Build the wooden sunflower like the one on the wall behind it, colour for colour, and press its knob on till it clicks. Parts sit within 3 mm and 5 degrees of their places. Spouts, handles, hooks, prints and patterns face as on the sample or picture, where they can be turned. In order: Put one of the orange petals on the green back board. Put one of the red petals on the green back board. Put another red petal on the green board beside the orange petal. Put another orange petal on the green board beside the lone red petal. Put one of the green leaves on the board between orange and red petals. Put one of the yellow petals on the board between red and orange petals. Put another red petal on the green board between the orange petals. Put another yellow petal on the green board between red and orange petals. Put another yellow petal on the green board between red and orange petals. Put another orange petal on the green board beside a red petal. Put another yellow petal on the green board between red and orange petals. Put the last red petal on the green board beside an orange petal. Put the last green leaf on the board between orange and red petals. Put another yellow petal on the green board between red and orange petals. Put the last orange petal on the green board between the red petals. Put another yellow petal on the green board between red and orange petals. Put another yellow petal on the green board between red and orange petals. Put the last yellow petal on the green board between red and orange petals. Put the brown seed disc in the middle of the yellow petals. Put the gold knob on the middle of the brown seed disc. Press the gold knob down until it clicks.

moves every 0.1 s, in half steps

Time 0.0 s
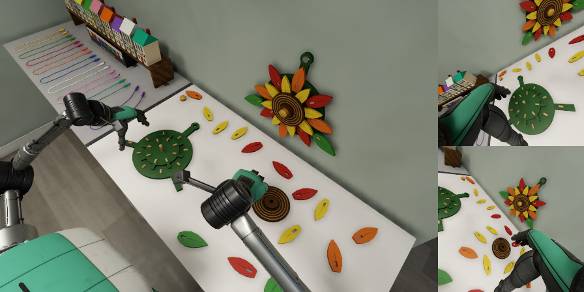C552 R510638318500600500545500589096t515488623i521606624m504606625r487607622l472604602e549625237 L428650380500600501454501411096t515512623i521394624m504394625r487393622l472396602e349650338

hold
R499492498 L499492498
R497474495502500499500e501500513 L500474496502500499500e511498503
R497456495e501494521 L499454494e520490502
R497444495e496478516 L498442497e522476498
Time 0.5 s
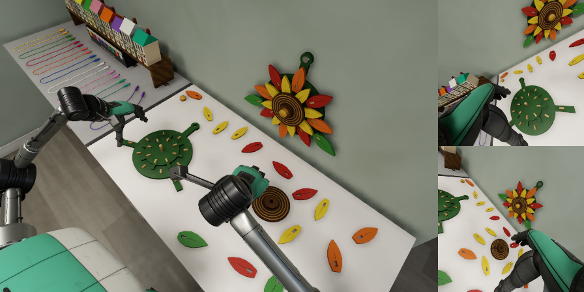C552 R510631318501600501545499589096t515488623i521606624m504606625r487607622l472604602e549624239 L428643380501600501454502411096t515512623i521394624m504394625r487393622l472396602e351649339

R498444497e493470511 L498442497501500502500e524470497
R500450500e492468507 L500450500e521468497
R502458503e493468504 L502458503e518470494
R502464503e494470501 L502466503e515472494
R502472503e496476500 L502472503e514478492
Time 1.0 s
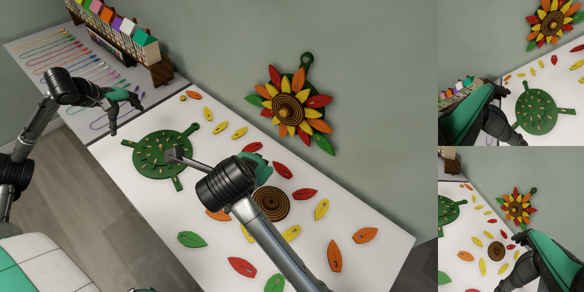C552 R510619318501600501545499589096t515488623i521606624m504606625r487607622l472604602e547616241 L428631380500600501454501411096t515512623i521394624m504394625r487393622l472396602e356641337

R502490503498500501500e497488502 L504488502498500501500e515492494
Re499498503 L503500501e511504498
hold
hold
hold
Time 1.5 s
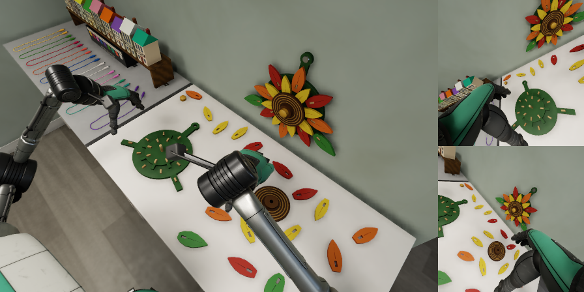C552 R510618319500600500545500589096t515488623i521606624m504606625r487607622l472604602e547615241 L429631380500600500454500411096t515512623i521394624m504394625r487393622l472396602e358640337

hold
B502500498
B506500494
B513500489
R503502505 B519500484
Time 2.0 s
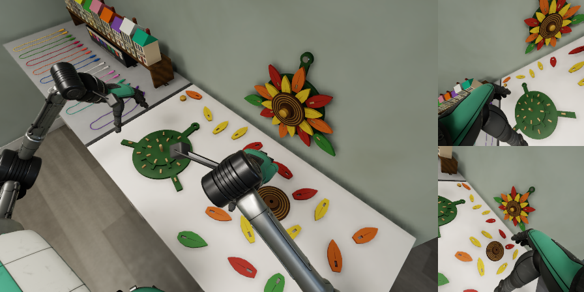C552 R513618319500600500547499588096t515488623i521606624m504606625r487607622l472604602e548615242 L433631383500600501452501412096t515512623i521394624m504394625r487393622l472396602e361640340

B525501479
B529501475
B533500472
B535499469
B537500467
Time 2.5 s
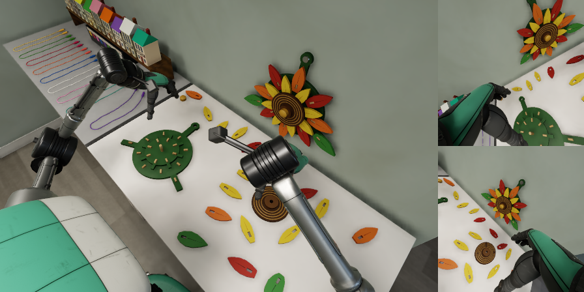C552 R530618325500600500556500583096t515488623i521606624m504606625r487607622l472604602e556615244 L456631396500600501444500417096t515512623i521394624m504394625r487393622l472396602e379640359

B538500466
B539500467
B538500468
L500498500 B535500470
B532500472
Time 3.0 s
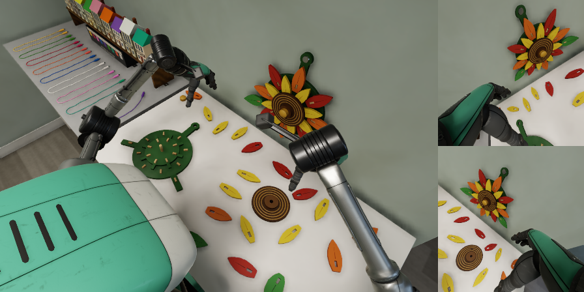C552 R550618329500600500565500576096t515488623i521606624m504606625r487607622l472604602e566615245 L485631409500600500435500424096t515512623i521394624m504394625r487393622l472396602e404640381

B528500475
B523500480
B517500485
B512501490
hold
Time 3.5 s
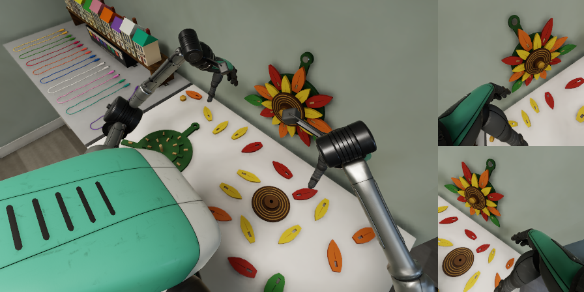C552 R560618330500600500569500572096t515488623i521606624m504606625r487607622l472604602e572615246 L500631413500600500430500428096t515512623i521394624m504394625r487393622l472396602e420640391

hold
hold
hold
hold
hold
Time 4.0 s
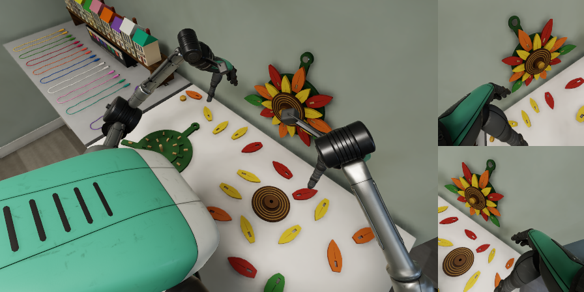C552 R559618330500600500569500572096t515488623i521606624m504606625r487607622l472604602e572615246 L499631413500600501430500428096t515512623i521394624m504394625r487393622l472396602e420640392

hold
hold
hold
hold
R497502502501498502500
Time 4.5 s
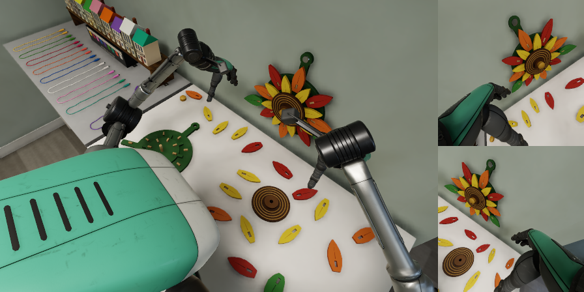C552 R559618330500600500569500572096t515488623i521606624m504606625r487607622l472604602e572615246 L499631413500600501430500428096t515512623i521394624m504394625r487393622l472396602e420640392

R491504505503498505500 L500500500
R485508509503496510500e499500494
R478510513506492515500e501502495
R470512516509490520500e502506492
R460514519511488526500e504506491
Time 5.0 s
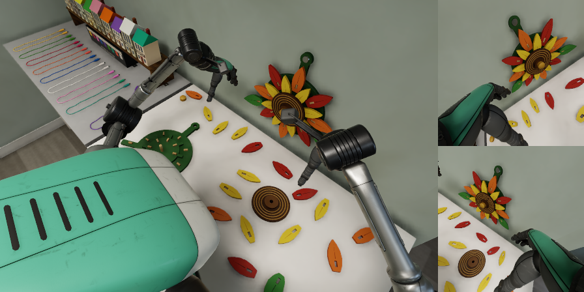C552 R553621334488599505564504576096t515488623i521606624m504606625r487607622l472604602e573616245 L499631413500600501430500428096t515512623i521394624m504394625r487393622l472396602e420640392

R452514521511488531500e503506489
R443510522513488538500e503510489
R436506522517488544500e502510485
R431500520516490551500e502510485
R427492518519492559500e502512480
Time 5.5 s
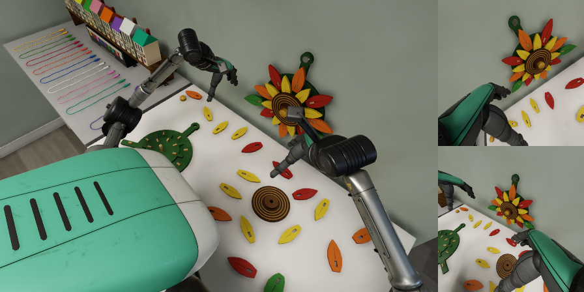C552 R538622339455589513553514583096t515488623i521606624m504606625r487607622l472604602e573618241 L499631413500600501430500428096t515512623i521394624m504394625r487393622l472396602e420640392

R425480519518494566500e503514477
R429466517518498573500e502512476
R436452514517502580500e502516476
R450440513516506586500e502520476
R470426516513512592500e502518471
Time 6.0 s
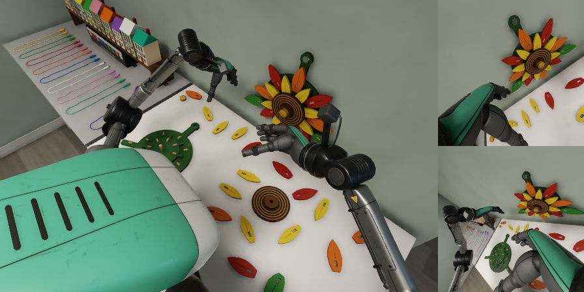C552 R519611344411540524537531588096t515488623i521606624m504606625r487607622l472604602e574621236 L499631413500600500430500428096t515512623i521394624m504394625r487393622l472396602e420640392

R497418518511518598500e500516472
R526418520508524604500e499518470
R557420522506530608500e497516472
R589436524501536611500e498520469
R618460523496540611500e496518474
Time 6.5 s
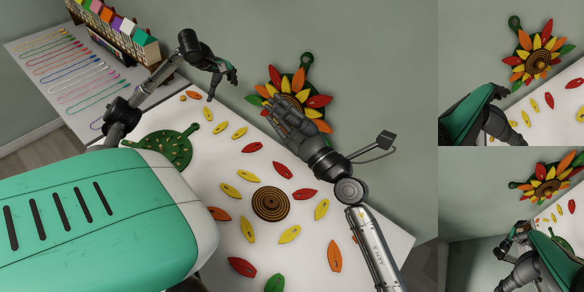C552 R532586351430447547515553583096t515488623i521606624m504606625r487607622l472604602e573625229 L499631413500600501430500428096t515512623i521394624m504394625r487393622l472396602e420640392

R644488519493544613500
R659526513488550614500
R664568503483554612500e494518471
R659610490478556613500
R649654472471558615500
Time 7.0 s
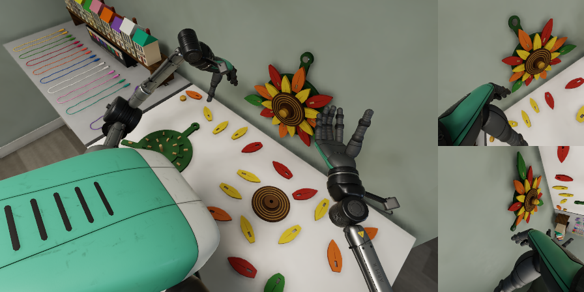C552 R576601353529431567489567574096t515488623i521606624m504606625r487607622l472604602e572630222 L499631413500600501430500428096t515512623i521394624m504394625r487393622l472396602e420640392

R628684452465560614500
R599702432463560610500
R568698418463558606500e493524481
R540678414467554601500e494524482
R517650415472548593500e494518485
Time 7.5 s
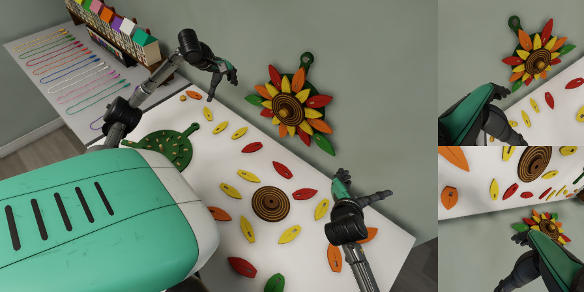C552 R598649335588504547461565566096t515488623i521606624m504606625r487607622l472604602e570635215 L499631413500600501430500428096t515512623i521394624m504394625r487393622l472396602e420640392

R503620422478544588500e494512485
R491594431483540582500e494510490
R484572442488538577500e496508489
R479552452492536572500e497508490
R477534460496532568500e496504489
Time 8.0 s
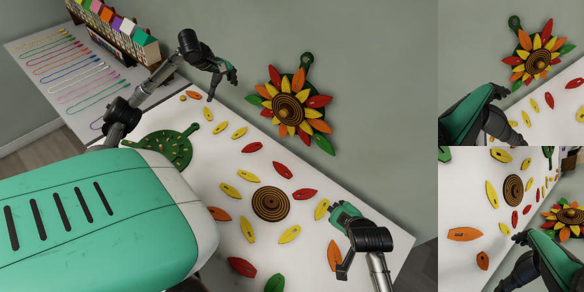C552 R595676316567574511447537576096t515488623i521606624m504606625r487607622l472604602e568638212 L499631413500600501430500428096t515512623i521394624m504394625r487393622l472396602e420640392

R475522466497528562500e495506487
R474510471499526557500e495506491
R472504477498524552500e496506493
R475496482500520547500e497504495
R477494485499516542500
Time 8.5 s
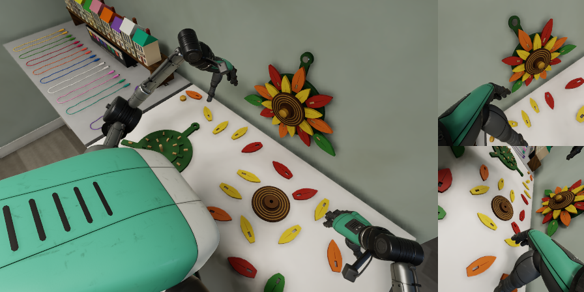C552 R586679309526597501452512587096t515488623i521606624m504606625r487607622l472604602e567639210 L499631413500600501430500428096t515512623i521394624m504394625r487393622l472396602e420640392

R481490488501514537500
R485488490501512530500
R488488491501510525500
R490490494500508519500
R494492497499506514500
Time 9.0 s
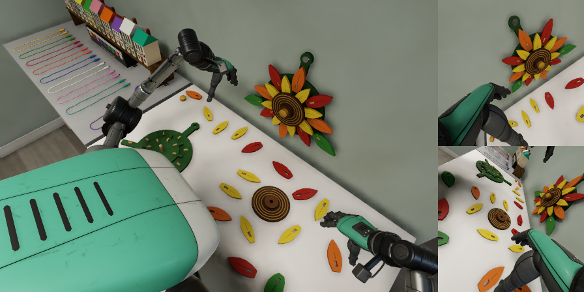C552 R582676307503600500459501591096t515488623i521606624m504606625r487607622l472604602e566639208 L499631413500600501430500428096t515512623i521394624m504394625r487393622l472396602e420640392

R495496499
hold
R499500498500500500500
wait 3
Rr500499500
Ri501500500m501500500r500482501l500495503
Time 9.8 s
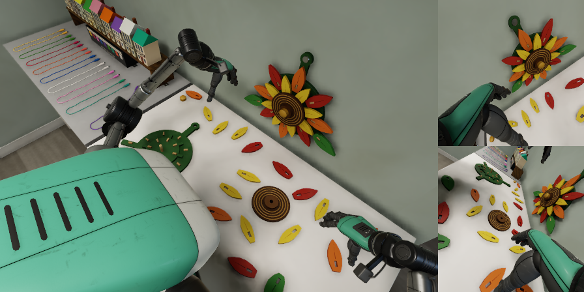C552 R582676306500600500459500591096t515488623i521606624m504606625r488605622l472604602e566639208 L499631413500600501430500428096t515512623i521394624m504394625r487393622l472396602e420640392

Ri502500500r501452490l503467506
Ri502500500m502500500r502438461l507440489
Rr502457449l507443460
Rr501483462l502471455
Rr501498481l500496472
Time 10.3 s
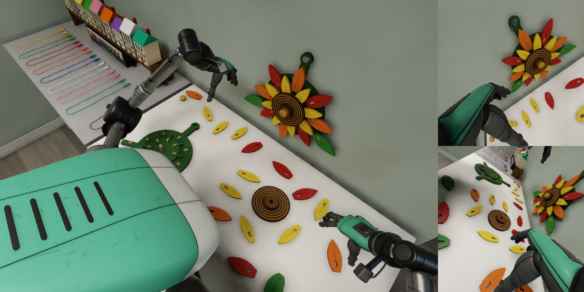C552 R582676306500600500459500591096t515488623i523606624m506606625r490540572l478538566e566639208 L499631413500600501430500428096t515512623i521394624m504394625r487393622l472396602e420640392

Rl500502489
Rr500500496
Rl501500497 Lr500501500
Li501500500m501500500r500518501l500505503
Li502500500r500547490l503533506
